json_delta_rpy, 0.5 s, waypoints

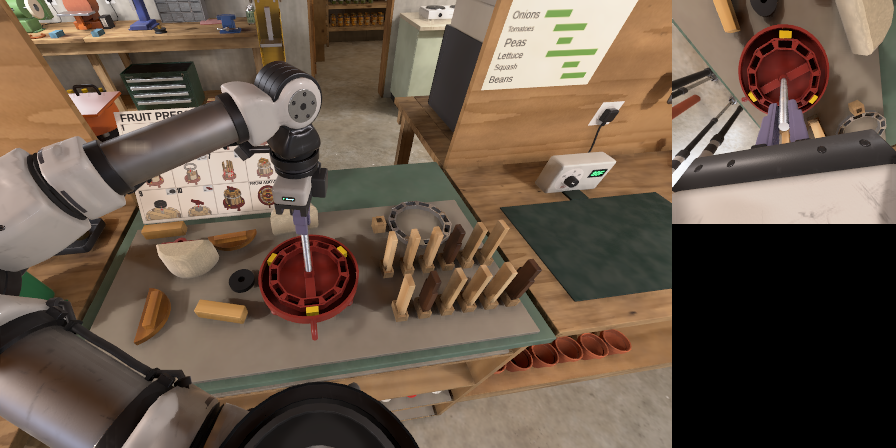R 606 -1 1106, 1 0 -100, 97 -25 0, 13. Base. Camera 250 -11 1467, 69 -10 -72, -14 -99 0

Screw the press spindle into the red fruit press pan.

{"arm": {"position": {"x": -0.9, "y": 0.1, "z": 0.0}, "rotation": {"roll": 0.0, "pitch": 0.0, "yaw": -30.1}, "grip": 0.06}}
